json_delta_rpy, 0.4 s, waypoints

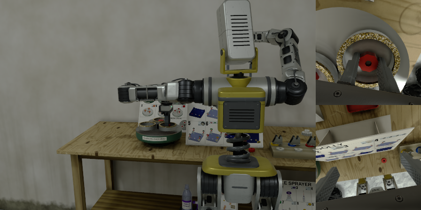R 478 -42 382, 1 0 -100, 0 -100 0, 110. L 362 353 120, 0 0 -100, -100 7 0, 31. Base. Camera -1278 116 594, 96 17 -21, 17 -99 -3

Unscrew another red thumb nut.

{"right": {"position": {"x": 0.0, "y": 0.0, "z": -0.1}}, "left": {"rotation": {"roll": 0.0, "pitch": 0.0, "yaw": 51.4}, "grip": 0.00}}
